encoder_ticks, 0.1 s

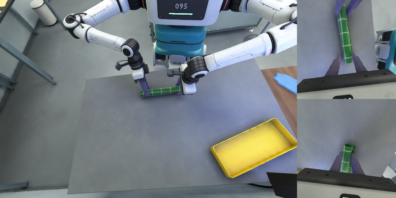R joints 85 52 -95 129 -110 70 -26, 404 -127 31, 26 22 -94, -92 -26 -31, 32. L joints 108 25 -118 107 -64 59 -5, 368 42 37, -18 -20 -96, -93 -27 23, 46. Torso joints 347. Base. Camera 751 37 694, -41 -20 -89, -22 97 -11
3015,2636,972,3519,793,2844,1751,32,3278,2332,704,3263,1323,2717,1996,46,347,0,0,2048

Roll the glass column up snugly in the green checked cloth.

2956,2701,944,3634,548,2796,1848,47,3177,2334,747,3123,1455,2814,1843,27,347,0,0,2048
